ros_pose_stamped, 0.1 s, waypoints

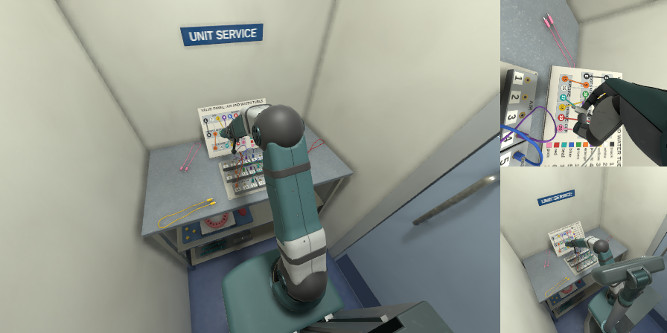R 723 1 183, 40 -46 -79, 76 65 0, 1, tips 17 35 105, 19 56 108, 6 45 62. Base. Head -19 47. Camera 15 148 740, 65 -22 -73, -32 -95 0
pose: {position: {x: 0.7234, y: 0.0006, z: 0.1827}, orientation: {x: 0.397, y: 0.860, z: -0.135, w: 0.292}}
gripper: {position: 0.0008}
thumb: {thumb_x: 0.0175, thumb_y: 0.0347, thumb_z: 0.1055}
index: {index_x: 0.0186, index_y: 0.0559, index_z: 0.1085}
middle: {middle_x: 0.0063, middle_y: 0.0452, middle_z: 0.0624}
base: {forward: 0.0000, left: 0.0000, turn_left: 0.000}
head: {pan: -0.327, tilt: 0.820}

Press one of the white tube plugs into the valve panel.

pose: {position: {x: 0.7236, y: 0.0067, z: 0.1133}, orientation: {x: 0.405, y: 0.858, z: -0.132, w: 0.288}}
gripper: {position: 0.0000}
thumb: {thumb_x: 0.0192, thumb_y: 0.0443, thumb_z: 0.1008}
index: {index_x: 0.0205, index_y: 0.0449, index_z: 0.1015}
middle: {middle_x: 0.0063, middle_y: 0.0446, middle_z: 0.0626}
base: {forward: 0.0001, left: 0.0000, turn_left: 0.000}
head: {pan: -0.322, tilt: 0.820}
